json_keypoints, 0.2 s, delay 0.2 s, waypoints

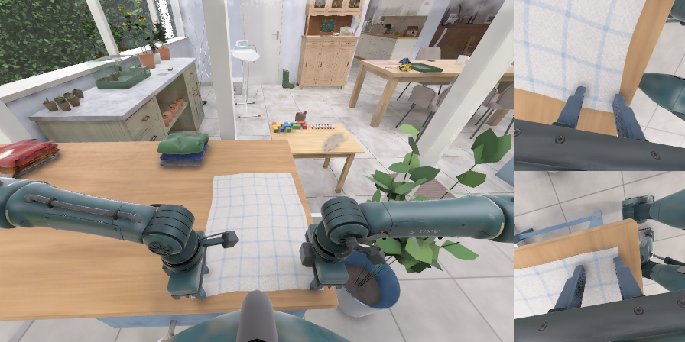R 306 -130 837, 1 6 -100, -100 -1 -1, 40. L 289 125 837, 1 -6 -100, -100 -8 0, 40. Base. Head 0 39. Camera 115 0 1303, 78 0 -63, 0 -100 0
{"right": {"points": [305.2, -136.2, 956.8, 336.2, -129.2, 837.3, 276.2, -130.1, 836.7]}, "left": {"points": [288.6, 131.3, 956.7, 259.4, 122.4, 836.8, 319.5, 126.9, 836.9]}, "base": [0.0, 0.0, 0.000], "head": [0.001, 0.683]}

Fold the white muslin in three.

{"right": {"points": [305.3, -136.8, 951.8, 336.4, -129.2, 832.3, 276.4, -130.1, 831.8]}, "left": {"points": [288.6, 131.5, 951.8, 259.4, 122.5, 831.9, 319.5, 127.0, 832.1]}, "base": [0.0, -0.1, 0.000], "head": [0.001, 0.684]}
